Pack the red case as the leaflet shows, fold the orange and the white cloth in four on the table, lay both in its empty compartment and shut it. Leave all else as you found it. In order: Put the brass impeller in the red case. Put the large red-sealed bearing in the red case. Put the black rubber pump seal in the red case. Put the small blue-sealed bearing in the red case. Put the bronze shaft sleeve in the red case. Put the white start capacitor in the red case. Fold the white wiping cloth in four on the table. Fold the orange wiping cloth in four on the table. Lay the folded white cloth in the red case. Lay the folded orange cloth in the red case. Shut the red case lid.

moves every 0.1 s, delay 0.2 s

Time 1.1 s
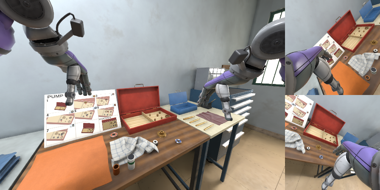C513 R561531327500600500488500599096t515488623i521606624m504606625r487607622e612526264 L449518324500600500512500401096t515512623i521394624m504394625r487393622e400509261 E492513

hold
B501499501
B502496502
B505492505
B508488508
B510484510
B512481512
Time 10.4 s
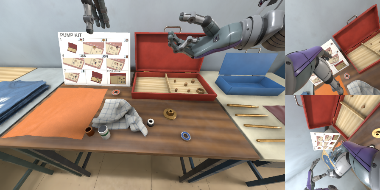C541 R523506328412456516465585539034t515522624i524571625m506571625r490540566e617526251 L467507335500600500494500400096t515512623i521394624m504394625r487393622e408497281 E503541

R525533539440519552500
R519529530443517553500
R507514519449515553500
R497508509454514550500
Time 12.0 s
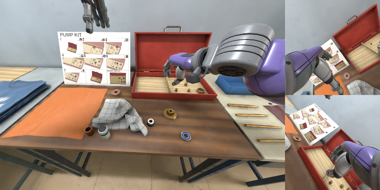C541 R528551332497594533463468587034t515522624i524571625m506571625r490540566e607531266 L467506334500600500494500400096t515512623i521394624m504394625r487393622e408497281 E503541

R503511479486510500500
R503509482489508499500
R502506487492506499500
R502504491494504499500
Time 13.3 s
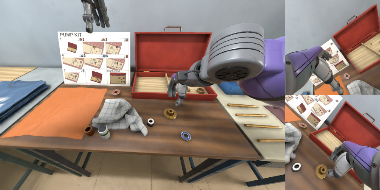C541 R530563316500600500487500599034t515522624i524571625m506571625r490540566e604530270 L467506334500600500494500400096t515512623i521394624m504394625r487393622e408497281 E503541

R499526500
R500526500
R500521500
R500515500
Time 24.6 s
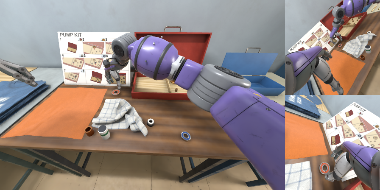C541 R462570352500600500427500569058t515510625i524583626m506583625r490540566e542534295 L410538296500600500453500412096t515512623i521394624m504394625r487393622e372529218 E503541

hold
R499511500
R499521500
R499525500e501510499
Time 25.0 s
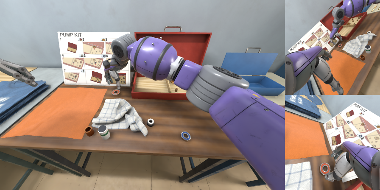C541 R462570352499600500427499568058t515510625i524583626m506583625r490540566e542534295 L410538296500600500453500412096t515512623i521394624m504394625r487393622e372529218 E503541

R499523500
R500519500
R500514500
R500508500
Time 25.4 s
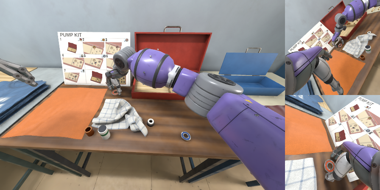C541 R462581352500600500427500568058t515510625i524583626m506583625r490540566e542539295 L410538296500600500453500412096t515512623i521394624m504394625r487393622e372529218 E503541

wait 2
R500501500t500504500i500498500m500497500
Rt500507500i500492500m500492500
Ri500489500m500489500
Ri500495500m500495500
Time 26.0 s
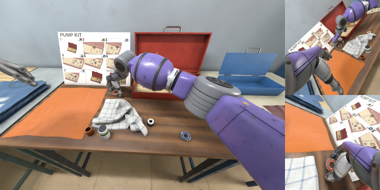C541 R462583352500600500427499568057t515511624i524583626m506583625r490540566e542541294 L410538296500600500453500412096t515512623i521394624m504394625r487393622e372529218 E503541

Rt500504500i500495500m500496500
Rt500504500m501500500
Rt500505500
R501501500t500502500m500499500
Rt501516497i499491498m499492498r500500499
Rt503529492i498485496m499485495r500500497
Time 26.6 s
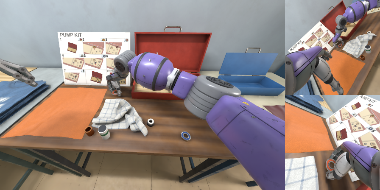C541 R462583352499600500427499568043t515516625i524574626m507574625r490540566e542541294 L410538296500600500453500412096t515512623i521394624m504394625r487393622e372529218 E503541

R500498500500501500500t503531492i498484496
R500481501500506500500t502527493r500500497
R501461501500511499500t501523495i499487497m500488497r500500497
R507452502500513499500t501520496i499489498m500490498
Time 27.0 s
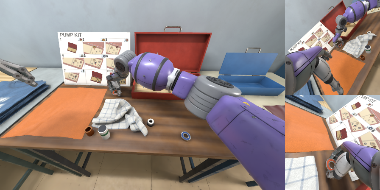C541 R462583352500600500427500569038t515519624i524572625m506572625r490540563e542541294 L410538296500600500453500412096t515512623i521394624m504394625r487393622e372529218 E503541

R515456503500513500500t501517497i499491498m501492498r500500497e508473502
R525472506500514500500t501514498i499492499m501493498e516482501
R534487508500516500500t500511498i499493499m500494498r500501497e523491500
R543495510500516500500t500509499i499494499m500495499e530496499
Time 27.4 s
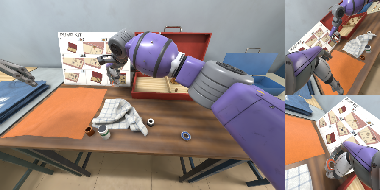C541 R465565353500600500441500581039t515518624i524572625m506572625r490540560e543530295 L410538296500600500453500412096t515512623i521394624m504394625r487393622e372529218 E503541

R548499510500515500500t500508499i499495499m500496499e533498498
R549500511499514500500r500502499
R548500511499513499500
R549500511500514499500t501511499
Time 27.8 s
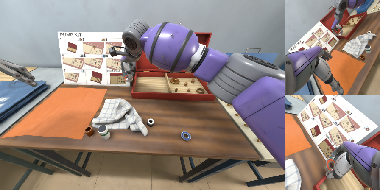C541 R483562357500600500462499592040t514517625i524572626m506572625r490541557e556528295 L410538296500600500453500412096t515512623i521394624m504394625r487393622e372529218 E503541

R549499510500514499500
R548499510500514500500
R549500511500514500500m500495499e524497492
R550500511500514499500
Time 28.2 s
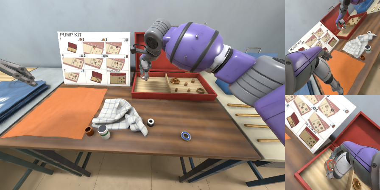C541 R507561362500600500484500599040t515517625i524572626m506573625r490543556e571529291 L410538296500600500453500412096t515512623i521394624m504394625r487393622e372529218 E503541

R549499511500514499500t501509499m500496499
R549500511499515500500
R549500511500514500500
R549499511500514499500e514497492
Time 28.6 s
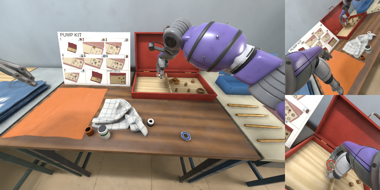C541 R529561367500600500506500600040t515517625i524572626m506573626r490543556e579528288 L410538296500600500453500412096t515512623i521394624m504394625r487393622e372529218 E503541

R550499510500514499500e512496494
R548499510500514500500e510497495
R548501511500515500500e507498496
R544501510500514499500
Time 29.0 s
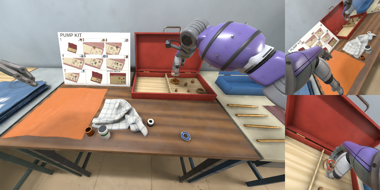C541 R548561371500600500525500597040t515517625i524572626m506573626r490543556e584528286 L410539296500600500453500412096t515512623i521394624m504394625r487393622e372529218 E503541

R538502508500512499500
R534504507500510500500
R532506507501508500500
R526506506501507499500
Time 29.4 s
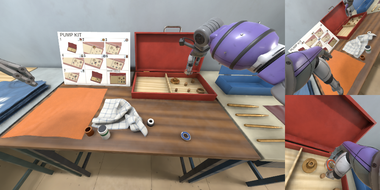C541 R568562375500600499544501590040t515517625i524572626m506573626r490543556e586527284 L410538296500600500453500412096t515512623i521394624m504394625r487393622e372529218 E503541

R519505504500505499500
R509502502500503500500
hold
R500499500
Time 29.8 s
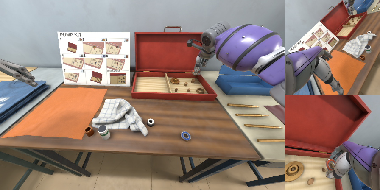C541 R579564377500600499554501584040t515517625i524572626m506573626r490543556e586528284 L410538296500600500453500412096t515512623i521394624m504394625r487393622e372529218 E503541

R500500500500500499500
hold
R500501500
R500509501
